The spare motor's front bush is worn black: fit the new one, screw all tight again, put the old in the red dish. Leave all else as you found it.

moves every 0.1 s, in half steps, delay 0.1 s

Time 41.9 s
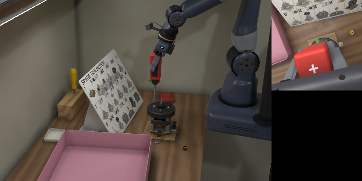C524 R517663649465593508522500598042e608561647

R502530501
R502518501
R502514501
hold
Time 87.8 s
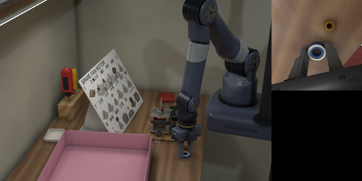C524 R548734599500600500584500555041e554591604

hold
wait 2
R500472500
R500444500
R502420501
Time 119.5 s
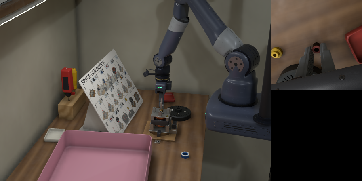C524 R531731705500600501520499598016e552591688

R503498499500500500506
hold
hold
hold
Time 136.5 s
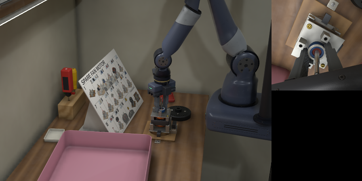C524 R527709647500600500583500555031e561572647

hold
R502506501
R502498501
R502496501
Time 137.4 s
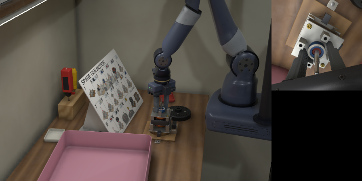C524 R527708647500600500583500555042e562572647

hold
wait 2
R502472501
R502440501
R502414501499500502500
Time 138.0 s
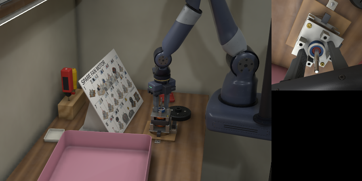C524 R526704647500600500583500555042e568569647

R504402502
R505412507500494500500
R509432514500488500500
R517464527498484499500
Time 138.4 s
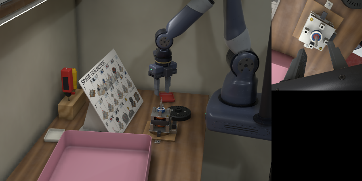C524 R527685648499600500582500558042e586563647

R525492543498482499500
R534520556501476498500
R538538565503468499500
R540546566502464501500
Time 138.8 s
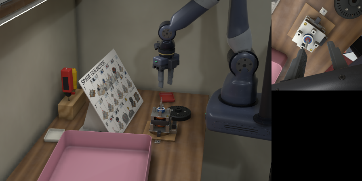C524 R533685657500600500571500570042e588563650

R540546566500464500500
R538544565500466500500
R538544565502466501500
R538546565502466501500
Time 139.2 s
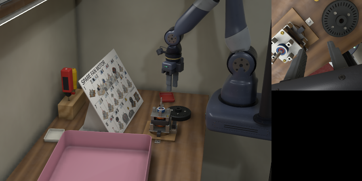C524 R542696673499600499548501588042e583564657

R537552563503464499500
R529560552503468499500
R522566539501474498500
R515560524500480500500
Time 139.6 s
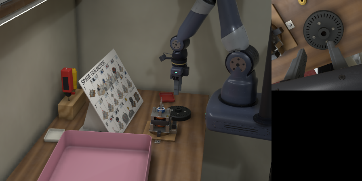C524 R549709684500600499526501597042e573570669

R506546510502486501500
R504524502
hold
hold
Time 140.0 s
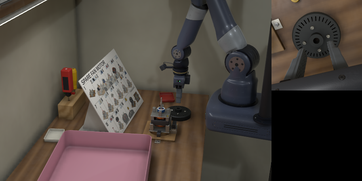C524 R549715686500600500520500598042e567574674

R500500500
R500504500
R496526503
R494548503
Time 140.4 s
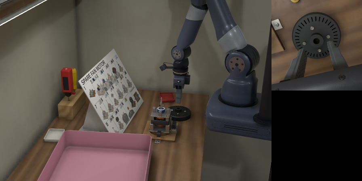C524 R549716686500600500520500598042e565576675

R495552502
R498542499
R501524498
hold
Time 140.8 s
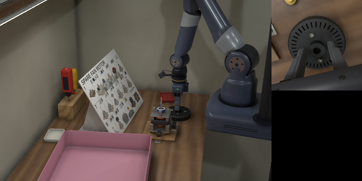C524 R548727686500600500520500598042e556583681

hold
R502498501500500500460
R502498501500500500460
R500500500500500500460
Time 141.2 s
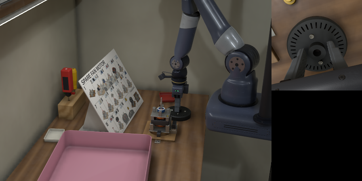C524 R548727686500600500520500598032e556583681

R500500500
hold
hold
R502474501
R502444501
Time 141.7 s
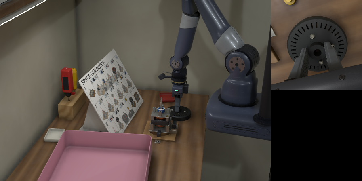C524 R548723686500600500520500598031e558582679

R503416499
R503400499
R501392498
R501390498
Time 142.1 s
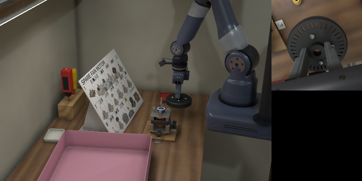C524 R548704686500600500520500598031e577568667

R500398496
R496412491
R485430476
R476452460
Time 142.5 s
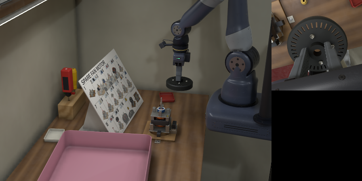C524 R547685683500600500520500598031e594562655

R465472438
R454488424
R448498414
R446500410497500501500
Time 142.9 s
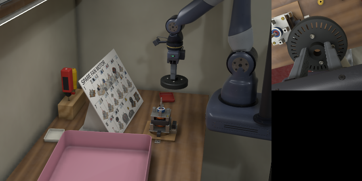C524 R536681665500600501520499598031e594561651

R447500408
R450500415
R460500434
R472500454
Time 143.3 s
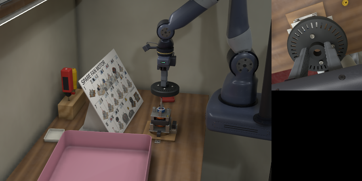C524 R527681649500600500520500598031e588563648

R485500476
R497500494
hold
hold
R502524501
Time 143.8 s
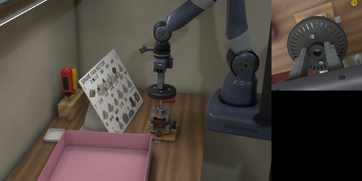C524 R525681647500600500520500598031e586563647

R502550501
R502562501
R501560503
R501550503
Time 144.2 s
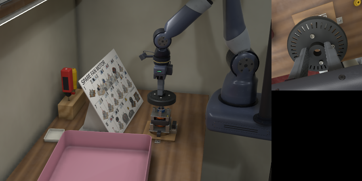C524 R526694647500600500520500598031e576566647

R502536501
R502518501
hold
hold
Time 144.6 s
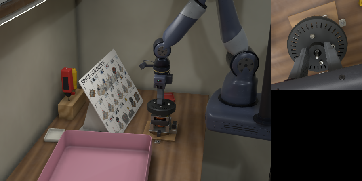C524 R526699647500600500520500598031e571568647

R500498500500500500509
R499500502
hold
R499500502500500500509
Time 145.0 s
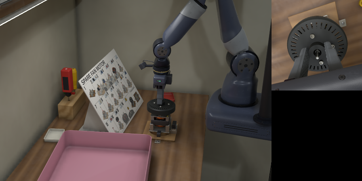C524 R525699647500600500520500598032e571568647

R500500500
R502502501
hold
hold
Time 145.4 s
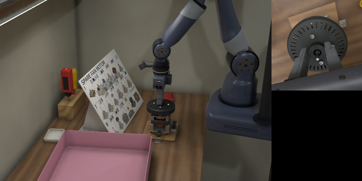C524 R525699647500600500520500598032e570568647

R502500501
R502502501
R502504501
R500506500
hold
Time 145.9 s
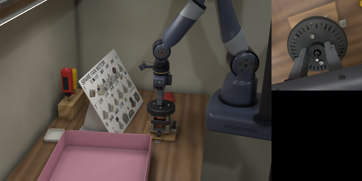C524 R525700647500600500520500598032e569569647

hold
hold
R504498500
R505496498
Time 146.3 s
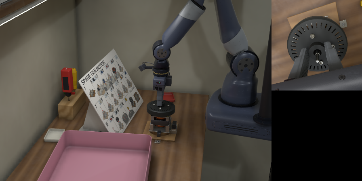C524 R525700647500600500520500598032e569569647

hold
hold
R501500503
R501502503
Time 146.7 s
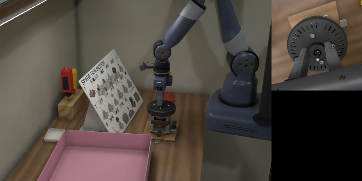C524 R526700647500600500520500598032e569568647

hold
hold
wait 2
R502508501
R502514501
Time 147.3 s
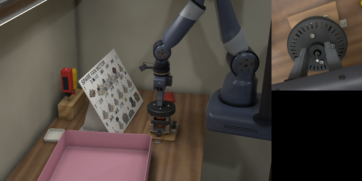C524 R526701647500600500520500598032e569569647

R502510501
hold
R502498501500500500509
hold
hold
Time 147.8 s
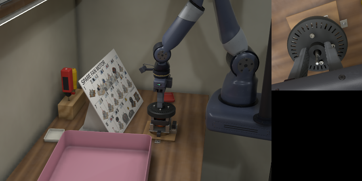C524 R526702647500600500520500598032e567569647

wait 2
R500498500499500502510
R500496500499500502506
R501496503
hold
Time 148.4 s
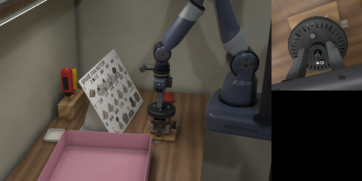C524 R526702647500600500520500598038e568569647

hold
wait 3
R503470499
R502438501500500500524
R499416502
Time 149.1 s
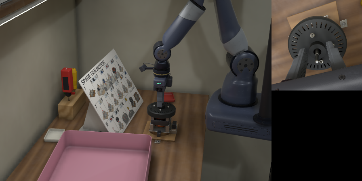C524 R526698647500600500520500598038e574567647

R492408507
R471416516501500503500
R449432527502500505500
R428446537502500505500
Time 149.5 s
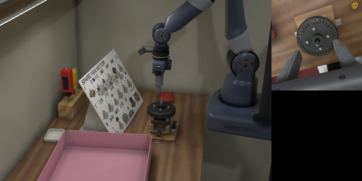C524 R521680649498600500520500598062e585563648

R416454544502500505500
R412458546502500505500
R412456546501500507500
R412458546501502507500
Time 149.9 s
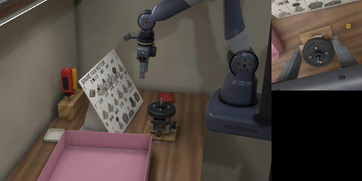C524 R503670658494600501520500598062e577566651

R409462547502502508500
R408470546502500508500
R405476547502500508500
R403486546501500507500
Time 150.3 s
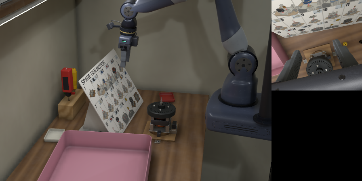C524 R483662668489599502521500598062e565571654

R401494545501500507500
R401502542502502508500
R403510542502502508500
R404518540
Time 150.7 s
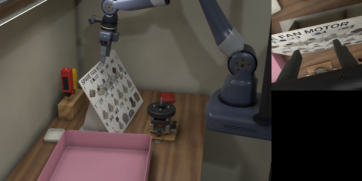C524 R461662677484599503522500598062e549583660

R413520535
R431518527
R451512519
R476504510
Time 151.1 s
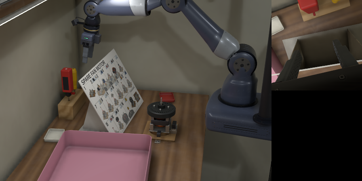C524 R444666684484599503522500598062e535598664

R494500503
hold
hold
hold
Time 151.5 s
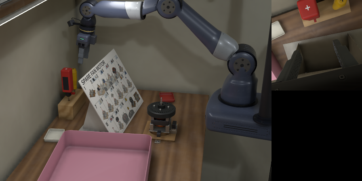C524 R442667685483598504522500598062e534599664

hold
hold
R504496500
hold
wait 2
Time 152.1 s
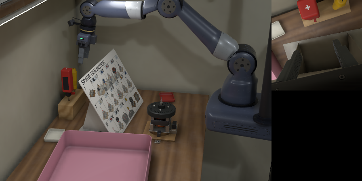C524 R442667685483598504522500598062e535599664

R477514506502500508500
R450528512503500515500
R437536516503500520500
R434536517505500521500
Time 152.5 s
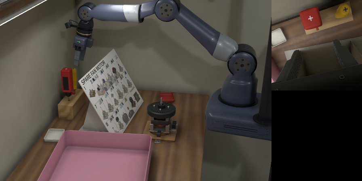C524 R433672687474596505522500598062e531605665

R440540516504500518500
R445548514504500514500
R460558511502500508500
R478560507
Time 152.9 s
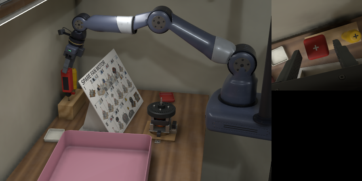C524 R421683690465594508522500598062e524618666

R491552504
R499540502
R500530500
R500526500
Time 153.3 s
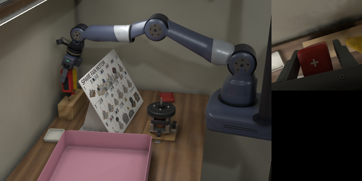C524 R420693690465593508522500598062e522624667

R502514501
hold
hold
hold
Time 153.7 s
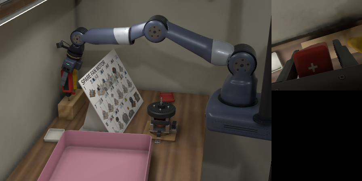C524 R420695690465593508522500598062e522624667

R502498501500500500460
R502498501500500500460
R503498499500500500460
R503498499500500500460
R502498501500500500490
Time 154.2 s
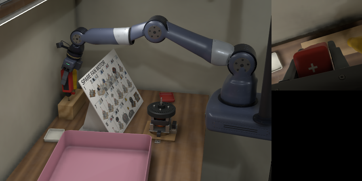C524 R420695690465593508522500598042e522625667

R504498502500500500490
R504498502500500500490
hold
hold
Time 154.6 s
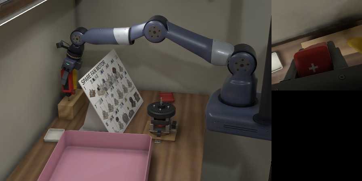C524 R420695690465593508522500598042e522625667

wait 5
R504498502
hold
hold
R504478502
R504456502
R504438502
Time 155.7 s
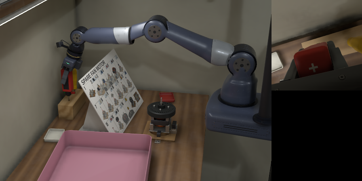C524 R420691690465593507522500598042e522624667

R504434500
R504434500
R504432500
R512424499500500504500
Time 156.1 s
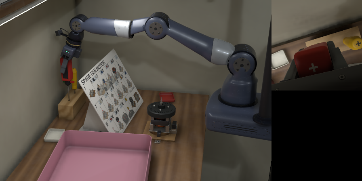C524 R420678691465593508522500598042e523621667

R521414495502500508500
R536414492504500514500
R546418490504500518500
R556418489503500520500
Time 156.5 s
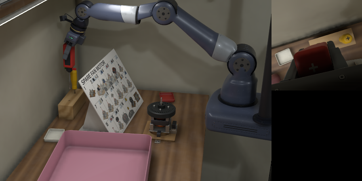C524 R426660689456589510522500598042e534599664

R558416488503500520500
R563412488504500522500
R565414489506500523500
R571418486505500521500
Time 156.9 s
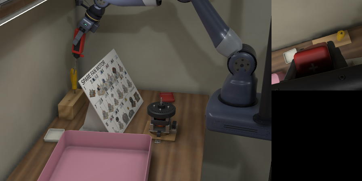C524 R440640686440579513522500598042e554578660

R576426484503500515500
R582438482503500511500
R589450482501500507500
R596462476500500504500
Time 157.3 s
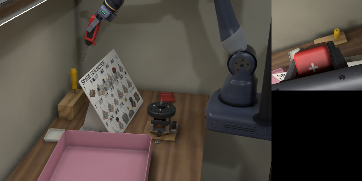C524 R456629682435574514522500598042e576566655

R600476474501500503500
R597496467499500497500
R593518461498500490500
R587540456497500485500
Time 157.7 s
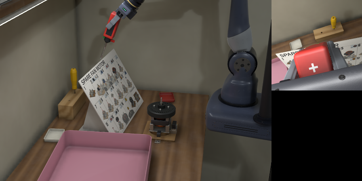C524 R477627675436575514522500598042e595561650

R583554451496500482500
R574560451494500481500
R574564451495500479500
R574564451495500479500
